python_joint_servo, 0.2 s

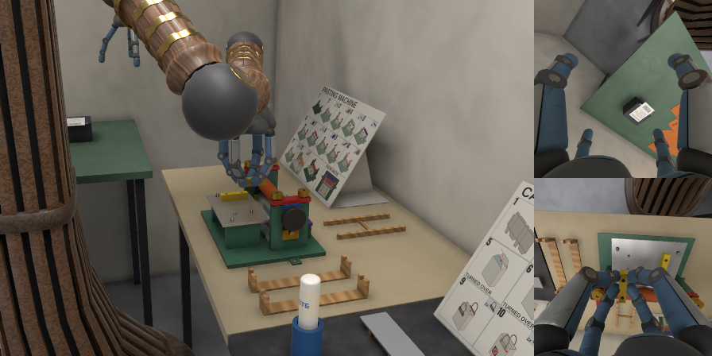R joints 74 62 -120 143 49 -100 26, 369 -236 173, 1 -8 -100, 67 74 -5, 18, tips 0 -18 179, 20 2 178, 1 19 178, -19 -1 178. L joints 14 93 101 130 -86 -80 -54, 204 660 320, 0 0 -100, 0 -100 0, 195, tips 0 110 179, 110 0 179, 0 -110 179, -110 0 179. Torso joints 484. Base. Camera 51 -1338 605, 30 89 -35, 95 -31 2
right.servo_j([1.297, 1.086, -2.086, 2.499, 0.856, -1.753, 0.455])
right.gripper.move(0.018)
right.move_thumb(0.000, -0.018, 0.179)
right.move_index(0.020, 0.002, 0.178)
right.move_middle(0.001, 0.019, 0.178)
right.move_ring(-0.019, -0.001, 0.178)
left.servo_j([0.243, 1.626, 1.756, 2.268, -1.494, -1.395, -0.942])
left.gripper.move(0.195)
left.move_thumb(0.000, 0.110, 0.179)
left.move_index(0.110, 0.000, 0.179)
left.move_middle(0.000, -0.110, 0.179)
left.move_ring(-0.110, 0.000, 0.179)
torso.move(0.484)
base.move(0.000, 0.000, 0.000)

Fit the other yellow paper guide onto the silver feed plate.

right.servo_j([1.307, 1.063, -2.143, 2.487, 0.804, -1.741, 0.492])
right.gripper.move(0.003)
right.move_thumb(0.000, -0.010, 0.175)
right.move_index(0.009, -0.004, 0.172)
right.move_middle(-0.003, 0.011, 0.174)
right.move_ring(-0.013, 0.005, 0.175)
